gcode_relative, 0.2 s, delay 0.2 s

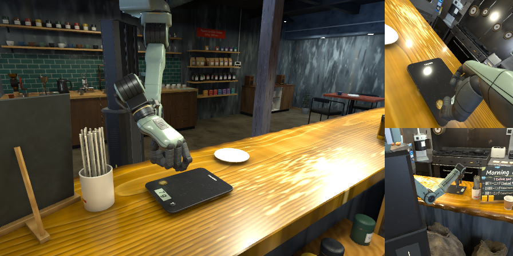R 314 -553 66, 0 0 -100, 94 -34 0, 21, tips 22 28 129, 23 85 130, 8 53 90, -13 48 80. Camera 502 -1134 373, -20 94 -28, 98 21 2

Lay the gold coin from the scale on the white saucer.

G91 G1 X-5.4 Y-0.9 Z-17.2 A0.0 B0.0 C0.0 S21.5
